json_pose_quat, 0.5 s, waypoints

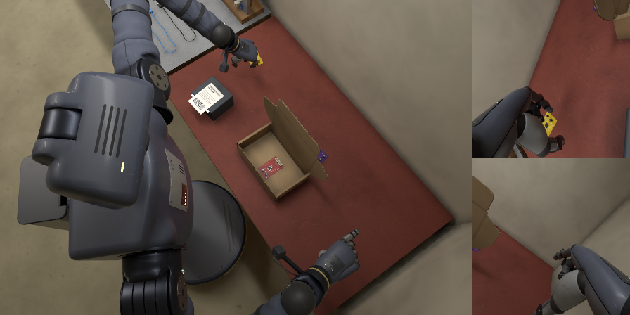R 494 -186 244, 37 20 -91, 80 42 42, 72, tips 15 -12 123, 15 105 124, 6 44 75, -10 40 66, -22 39 60. L 347 509 100, -11 22 -97, -98 13 14, 29, tips 15 -16 124, 15 -77 125, 6 -43 74, -10 -41 66, -21 -39 59. Base. Camera 251 -186 1115, 1 31 -95, 99 -15 -4
{"right": {"position": [0.494, -0.186, 0.244], "rotation": [0.111, 0.503, 0.836, 0.187], "gripper": 0.072, "thumb": [0.015, -0.012, 0.123], "index": [0.015, 0.105, 0.124], "middle": [0.006, 0.044, 0.075], "ring": [-0.010, 0.040, 0.066], "little": [-0.022, 0.039, 0.060]}, "left": {"position": [0.347, 0.509, 0.100], "rotation": [0.030, -0.649, 0.751, 0.118], "gripper": 0.029, "thumb": [0.015, -0.016, 0.124], "index": [0.015, -0.077, 0.125], "middle": [0.006, -0.043, 0.074], "ring": [-0.010, -0.041, 0.066], "little": [-0.021, -0.039, 0.059]}, "base": [0.000, 0.000, 0.000]}

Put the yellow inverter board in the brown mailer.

{"right": {"index": [0.015, 0.106, 0.124], "little": [-0.021, 0.039, 0.060]}, "left": {"position": [0.392, 0.638, 0.051], "rotation": [0.089, -0.779, 0.614, 0.096], "gripper": 0.030, "thumb": [0.015, -0.015, 0.124], "index": [0.015, -0.078, 0.125], "ring": [-0.010, -0.041, 0.065]}}
